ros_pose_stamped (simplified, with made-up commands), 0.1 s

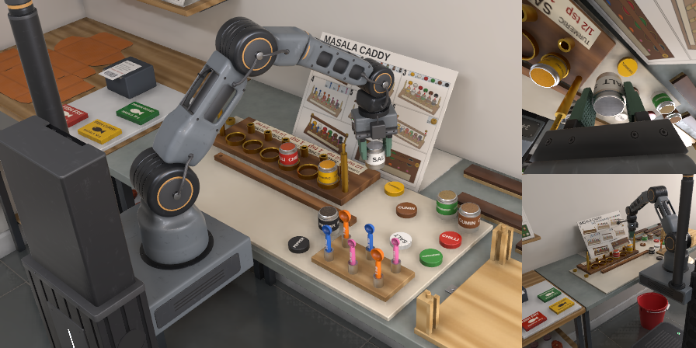R 552 -148 129, 1 -1 -100, 77 -64 1, 45. Base. Camera -668 -1101 1096, 56 62 -55, 70 -71 -9
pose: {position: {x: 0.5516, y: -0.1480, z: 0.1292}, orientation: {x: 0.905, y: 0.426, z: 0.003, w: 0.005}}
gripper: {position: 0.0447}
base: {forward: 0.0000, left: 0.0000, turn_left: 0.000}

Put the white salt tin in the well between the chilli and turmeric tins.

pose: {position: {x: 0.5564, y: -0.0991, z: 0.1378}, orientation: {x: 0.905, y: 0.426, z: 0.004, w: 0.003}}
gripper: {position: 0.0350}
